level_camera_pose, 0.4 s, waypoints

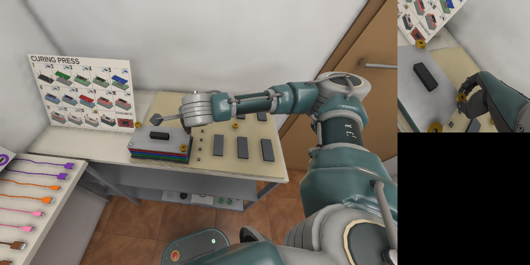R -44 461 361, 0 100 1, -24 -1 97, 18, tips 14 30 123, 24 63 125, 6 63 125, -10 43 56, -22 41 51. Base. Head -17 53. Camera 570, 0 80 59, 100 0 0
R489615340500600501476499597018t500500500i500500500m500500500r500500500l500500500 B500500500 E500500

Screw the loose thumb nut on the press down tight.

R489615340500600501483499598003t509528488i497485494m500486494r500500501l501499501
